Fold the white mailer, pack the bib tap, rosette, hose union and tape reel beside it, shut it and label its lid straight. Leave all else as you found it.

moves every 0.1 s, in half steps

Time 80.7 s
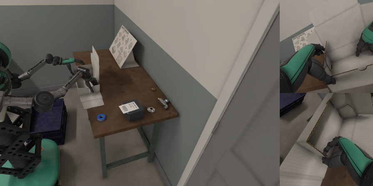C539 R428716515534592481482526595041t516539623i523550619m503638615r486620616l473606601e385669427 L392698559554584505427550454096t513508624i520390621m504395624r488395622l472397603e277713529

L515524490523526522500
L514530493522524525500
L509534495521524523500t500495502i501503502m500505500r500502500l500501501
L491536496511526517500t500494502i501505503r500506500l500504502
L473536496499528512500t500496501
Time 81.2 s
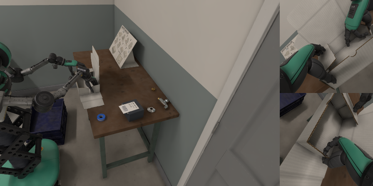C539 R428716515534592481482526595041t516539623i523550619m503638615r486620616l473606601e385669427 L394704556540591512411541479096t515507624i520392622m503395625r488396622l472398603e277708541

L467530501494532510500t500499500i500502501m501504501
L470522507496534509500t500509498i500499501m501500501r500494500l499495498
L474518511497534511500t500511497i500497499m501498500r500492499l499493496
L483514511497528511500m501499500
L492510506497516508500r501498500l500497498
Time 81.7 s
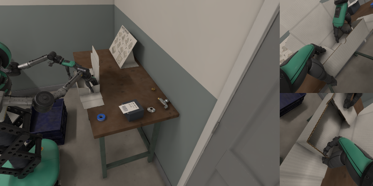C539 R428716515534592481482526595041t516539623i523550619m503638615r486620616l473606601e385669427 L386708556535594499406535506096t515513623i521395624m504388624r487389620l472396603e269701550

Li501496498
Li501495498m500504501
R503502501500500500500 L504502503500500500500m500505501r501503501
hold
Rm500499500 Li500498499m500506501r501504501
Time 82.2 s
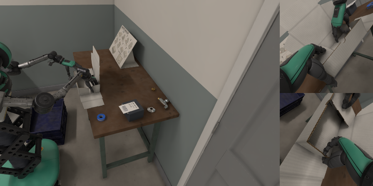C539 R428716516534593484482523596038t516539623i523550619m507634618r486620616l473606601e385670426 L386708556535594498407535508096t515514622i521394624m504389624r488389620l472396602e269700550

Rm495505496
Rm492508493 L498504501r500503501
Rm495505495 Lm500504501
Rm501500500
R502506499496500500500m503497503 L497506504498506505500m500505501
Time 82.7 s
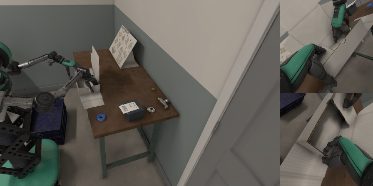C539 R428716515534592482481525595041t515539623i523550619m501640612r486620616l473606600e385670427 L386708556535594498407535508096t515514622i521396625m504391624r488391621l472395602e269700550

R501510497491500500500 L493508508499514507500
R500514496489500501500 L493510513498520510500m500505501
R501520493487502500500m504495504 L493512513498522510500
R501522493m506492506 L497514515499526512500r500503501
Rm509492507 L500512518501530511500
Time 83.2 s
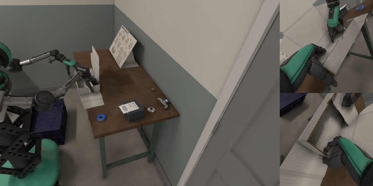C539 R428716515534592480481528594041t515539623i523550619m502640613r486620616l473606600e385669428 L385709558529595493407530523096t515514622i521396625m504392624r487390620l472395602e271696555

Rm511491507 L507510521502534513500r501504501
Rm510489508 L509508522502536513500
Rm510486508 L511508521501536511500m500501501r500504501
L512506519501536511500
R500522496 L512506514502526508500m499499500
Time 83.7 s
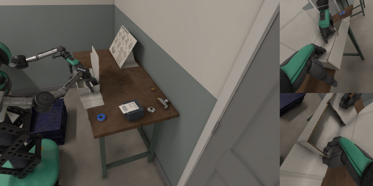C539 R428716515534592481482526595041t515539623i523550619m503640614r486620616l473606601e385669427 L386710563519597488417522551096t515514622i521396625m504394625r488392620l472395602e282691561

Lr499502501
Lm499499500
L501504502499500503500m500499500r499501501
Lm500499500r499501501
R502522495485498501500 Lm500499500
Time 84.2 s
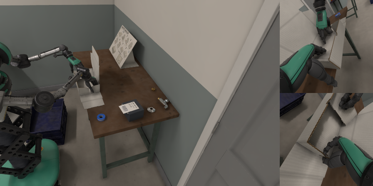C539 R428716515534592481482526595041t515539623i523550619m503639614r486620616l473606601e385669427 L387709563517598488420521556096t515514622i521396625m504393625r488392621l472395602e285690562

hold
Lr499501500
hold
Rm502496503 L504504507501504502500t500495502i500504501m500505501l500503502
R501524493487500500500m503493504 L509500513502516504500t500494502i500505501m501506501r500501500l500504502
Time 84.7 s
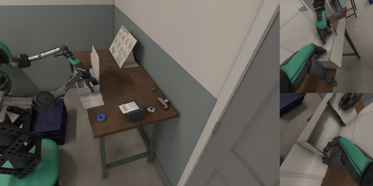C539 R428716515534592480482527595041t515539623i523550619m502640614r486620616l473606601e385669427 L387709564516598488421520558096t515512623i521400626m504394625r487392621l472397603e285690562

R499526494489500501500m505492505 L515498521504526507500i500503500m500501500r500499500l500504502
R499526494491502500500m507489507 L521496523504532507500t500494501i500495499m500499500r500499500l500501500
Rm509486508 L523496522505534506500t500495500l500498499
R500524496489502501500m510486508 L526498516505532506500t500496500
R499524494489502501500 L528498510505528506500t500496500
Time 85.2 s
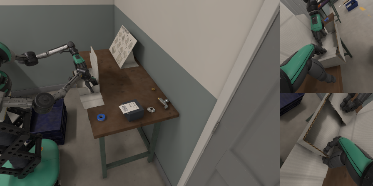C539 R428717515534593483483524596040t515539623i523550619m503638614r486620616l474606601e385671426 L391708568508599488439514578093t515504624i521398625m504393625r487391621l472397603e300684563

R501524493489500501500 L530500507507526505500t500495500
R501524493 L530500505506524504500l500501501
L524502503506518504500t499496500
L520504503506514504500t499495500
L517506502506510504500t500494500l500504502
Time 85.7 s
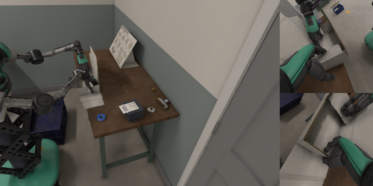C539 R428717515534593483483523596040t515539623i523550619m503638614r486620616l474606601e385671425 L396708569503600492452509587087t515497625i521397625m504393625r487391621l472399604e313678562

L517506502506508499500t500492500l500504502
L517514502513502491500t500489500l500504502
L518520504519498481500t500485500l500505502
L515524503522496477500t500485500l500505502
L515522503521498476500t500488500l500503501
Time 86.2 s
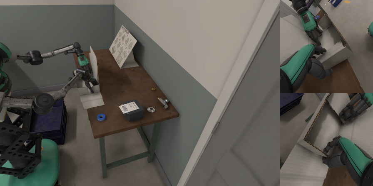C539 R428717515534593483483523596040t515539623i523550619m503638614r486620616l474606601e385671425 L401711569515599505454502589067t515478625i521397625m504394625r487391621l473408608e312680562

L514522502520498474500t500491500l500505501
L513522503520498469500t500493500l500508501
L510522502519498468500t500495500l500507501
L510522502517500467500t500496500l500506500
L510522502517500467500l500505500
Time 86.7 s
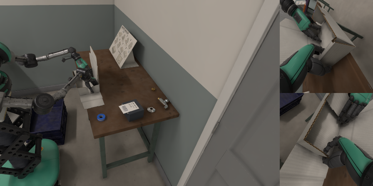C539 R428717515534593484483523596040t515539623i523550619m503638614r486620616l474606601e385671425 L404715570538590520454500589059t515469625i521396625m504394625r487391621l473417609e300687561

L508520503516500469500l500505500
Lt500501499i500501500m500501500r500501500l499490499
L504506503504500494500t501487495i500508502m500505501r500503501l499480496
Lt503475489i500515503m500509501r500504501
Lt504470486i499517503m500510501r500504501
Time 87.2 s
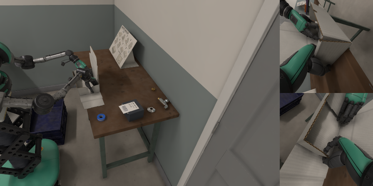C539 R428717515534593484483523596040t515539623i523550619m503638614r486620616l474606601e385671425 L405717571550582526454500589047t515464623i521406627m504399626r487394621l472402606e294691560

Li499510501r500506501
Lm500504500r500505501
Lt503477489i500503500m500503500r500504501l500501500
Lm500503500r500503500
Lt503477489i500502499l500501500
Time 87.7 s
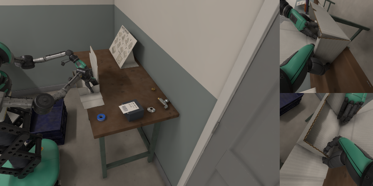C539 R428717515534593484483523596040t515539623i523550619m503638614r486620616l474605601e385671425 L405718572550582527453499588031t516458621i520417629m504407626r488401622l473405607e294691560

Li500502499m500502500r500502500
Lt503477488i500502498m500502499r500503500l499498499
Ll499498499
Li500503498m500502499r500503500
Lt502476489i501506499m500502500r500503500l499499500
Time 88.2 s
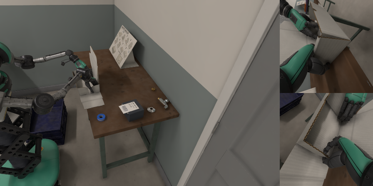C539 R428717515534593484483523596040t515539623i523550619m503638614r486620616l474605601e385671425 L405717572550582527453499588029t516457621i520416627m504410625r488405622l473408608e294690560

L506498490m500503500
L505500493t502475488i500506499r500503500l500499500
L505500493t502474488i500507499m500503500r500503500l500501501
L505500493i500508499m500503500l500503501
L505500493t502474487i500509498m500504499r500503500l500504501
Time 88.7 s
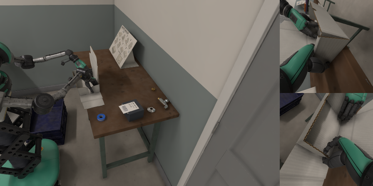C539 R428717515534593484483523596040t515539623i523550619m503638614r486620616l474605601e385671425 L404717573550582527453499588022t516454622i521419626m504414626r488409622l473409609e294690561

L504500494t502472487i500510498m500506499l500504501
L504500495t501471487i500510498m500505499r500503499l500503500
Lr500503499l499500499
Lr500504500l499498499
Lr500505500l499497498
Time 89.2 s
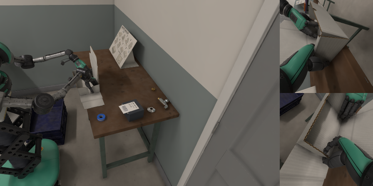C539 R428717515534593484483523596040t515539623i523550619m503638614r486620616l474605601e385671425 L404717573549583528453499588014t516450623i521422625m504420624r488415622l474418611e293690561

Lr500505500l499497498
Lr500505499l499497498
Lr500502500l499497498
L506502495r500498500l499497498
L504502500l499496498
L502502504l499496498
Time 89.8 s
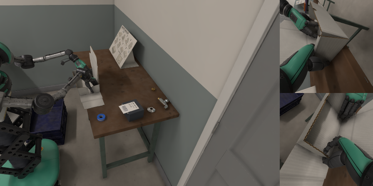C539 R428717515534593484483523596040t515539623i523550619m503638614r486620616l474606601e385671425 L404717574549583528453499588014t516450623i521422625m504420624r488418621l474418611e293690561

L501502506t501475486i500510498r500501500l499496498
L501502506t501476487r500503500l499497498
Lt501473487i499514498m500504500r500505500l499500498
Lt501474487r500505500
Li499516497m500507499r500505500l499502498
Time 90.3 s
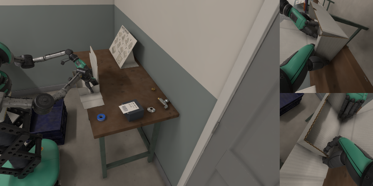C539 R428717515534593483483523596040t515539623i523550619m503638614r486620616l474606601e385671425 L403717574549583528453498588012t516448623i521421625m504420625r488421621l473419610e293690561

Lt501474486l499502499
hold
Lt500474486m500505499r500504499
hold
hold
hold
hold
L502502508
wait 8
Lt499475486m501506498
hold
hold
L503500510493502504500
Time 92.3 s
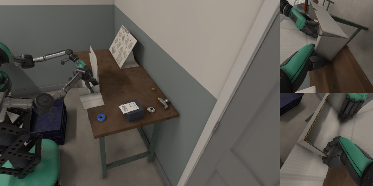C539 R428717515534593483483523596040t515539623i523550619m503638614r486620616l474606601e385671425 L403717574548583528453498588012t516448623i521421625m504421624r487422621l472421609e293690561

L504500512489502513500
L504498512486502516500
L505498511486502516500t499477488i500517497
L505498509490500512500
Lt498480489r501505500
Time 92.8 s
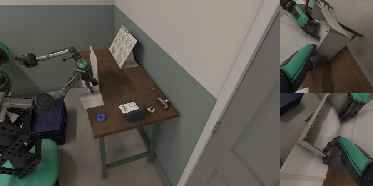C539 R428717515534593483483523596040t515539623i523550619m503638614r486620616l474606601e385671425 L403717575538590520454500589006t516444622i521424625m505422624r487422621l472421609e300687562

Lt498482490m500506499r501505500
hold
Ll500501500
Li499514497r500505499
Lr500505499
L501502502502500495500t498486493i500511498m500504500
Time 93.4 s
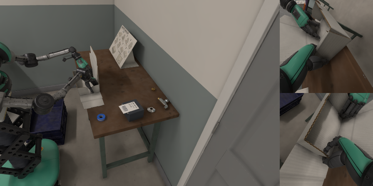C539 R428717515534593483484523596040t515539623i523550619m503638614r486620616l474606601e385671425 L403717575538590520454500589005t515444622i521425625m505424624r488423621l472421609e300687562

L500508500508500485500t498489494i500509498m500503500r500504500
L497514499513500477500t499490495i500508499m500502500
L498520501512500476500t499491496i500506499
L498528501512500476500i500505499m500501499
L498532501513500477500t498491496
